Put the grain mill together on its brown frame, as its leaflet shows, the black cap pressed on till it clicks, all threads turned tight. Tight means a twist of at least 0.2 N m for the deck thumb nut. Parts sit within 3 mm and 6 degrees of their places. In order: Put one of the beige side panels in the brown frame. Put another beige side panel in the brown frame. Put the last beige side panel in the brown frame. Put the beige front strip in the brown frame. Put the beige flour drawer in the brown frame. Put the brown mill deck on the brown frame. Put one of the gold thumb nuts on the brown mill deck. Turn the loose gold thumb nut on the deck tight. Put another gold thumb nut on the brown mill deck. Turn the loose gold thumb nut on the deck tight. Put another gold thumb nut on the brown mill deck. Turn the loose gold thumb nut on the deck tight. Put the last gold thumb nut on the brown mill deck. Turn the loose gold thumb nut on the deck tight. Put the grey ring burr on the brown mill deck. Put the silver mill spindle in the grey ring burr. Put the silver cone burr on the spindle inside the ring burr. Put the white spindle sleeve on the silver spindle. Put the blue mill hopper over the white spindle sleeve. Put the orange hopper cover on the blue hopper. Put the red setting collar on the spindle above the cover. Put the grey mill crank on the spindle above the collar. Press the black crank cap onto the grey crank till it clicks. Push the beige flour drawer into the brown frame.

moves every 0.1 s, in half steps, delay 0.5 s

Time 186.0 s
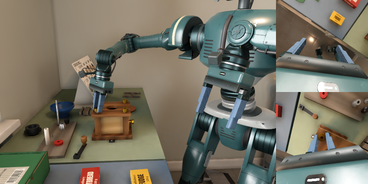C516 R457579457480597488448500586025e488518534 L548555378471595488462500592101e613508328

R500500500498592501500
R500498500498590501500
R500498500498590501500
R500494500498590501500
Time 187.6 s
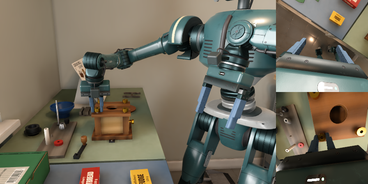C516 R457579457497597522599500516025e482533516 L547555378471595488462500593101e613508328

R500504500499380488500
R502504499502380489500
R500504500503380490500
R500502500504380489500
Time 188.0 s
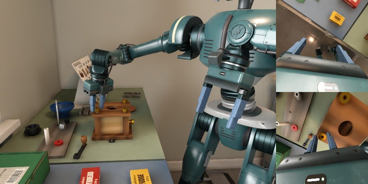C516 R457578457484598510554500584032e484526525 L548555378471595488462500593101e613508328

R500502500506382491500
R502502499508380494500
R500502500509380496500
R500500500510380497500
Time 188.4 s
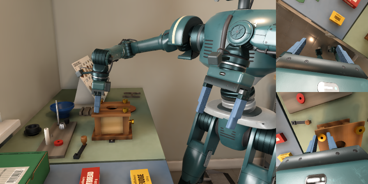C516 R457579457490599496459499591032e486522530 L548555378471595488462500592101e613508328

R500500500507382500500
R500502500503382500500
R500500500502382499500
R500500500500380500500
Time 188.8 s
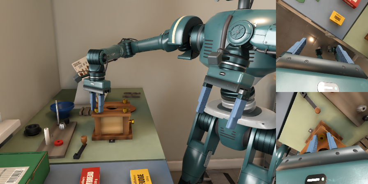C516 R457579457499600497404500527032e485523528 L548555378471595488462500592101e613508328

R500500500500380500500
R498500501500380500500
R500500500500380500500
R500500500500382500500
